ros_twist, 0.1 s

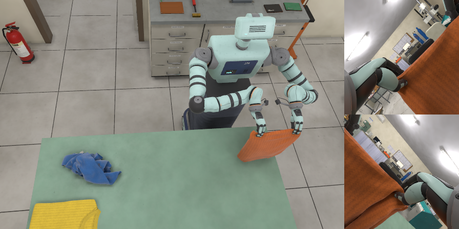R 508 4 1172, 53 -1 -85, 85 0 53, 1, tips 16 36 102, 17 51 106, 1 48 105. L 509 191 1174, 53 0 -85, -85 1 -53, 1, tips 11 -35 102, 18 -48 105, 6 -51 106. Base. Camera 983 -553 2289, -48 10 -87, 11 99 6

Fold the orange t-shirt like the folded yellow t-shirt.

right_twist: {linear: {x: 0.000, y: 0.000, z: 0.000}, angular: {x: 0.00, y: 0.00, z: 0.00}}
right_gripper: {position: 0.000}
right_thumb: {thumb_x: 0.000, thumb_y: 0.000, thumb_z: 0.000}
right_index: {index_x: 0.000, index_y: 0.000, index_z: 0.000}
right_middle: {middle_x: 0.000, middle_y: 0.000, middle_z: 0.000}
left_twist: {linear: {x: 0.000, y: 0.000, z: 0.000}, angular: {x: 0.00, y: 0.00, z: 0.00}}
left_gripper: {position: 0.000}
left_thumb: {thumb_x: 0.000, thumb_y: 0.000, thumb_z: 0.000}
left_index: {index_x: 0.000, index_y: 0.000, index_z: 0.000}
left_middle: {middle_x: 0.000, middle_y: 0.000, middle_z: 0.000}
cmd_vel: {linear: {x: 0.000, y: 0.000}, angular: {z: 0.00}}
